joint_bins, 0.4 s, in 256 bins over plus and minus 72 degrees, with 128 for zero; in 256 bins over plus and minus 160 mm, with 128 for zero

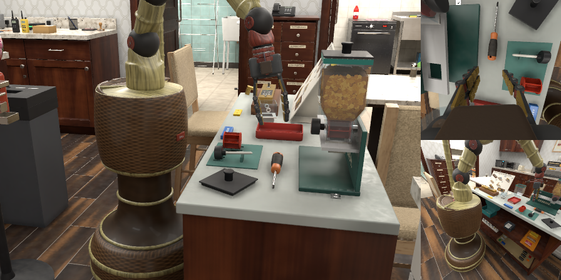R joints 21 27 16 85 1 37 44, 690 -253 890, 24 -8 -97, -89 -41 -18, 60. Torso joints 117. Base. Camera 1109 -1416 1241, -45 83 -33, 88 48 0

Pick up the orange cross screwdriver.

134 148 121 104 127 149 136 116 128 128 128 128
